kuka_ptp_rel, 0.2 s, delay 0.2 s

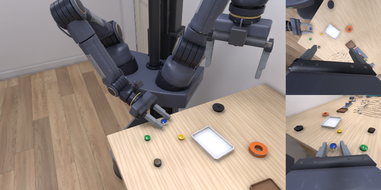R joints -26 62 10 120 134 43 -13, 314 212 15, 8 92 -38, 100 -8 0, 44. L joints 14 -4 0 83 -19 96 -17, 337 406 307, 0 0 -100, 0 100 0, 110. Torso joints 432. Camera 862 458 603, -68 -41 -61, -49 87 -4

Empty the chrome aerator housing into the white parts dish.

R: PTP_REL {A1 -0.01, A2 -0.08, A3 0.05, A4 -0.05, A5 -0.03, A6 -0.19, A7 0.16}
R: GRIP(17.4)
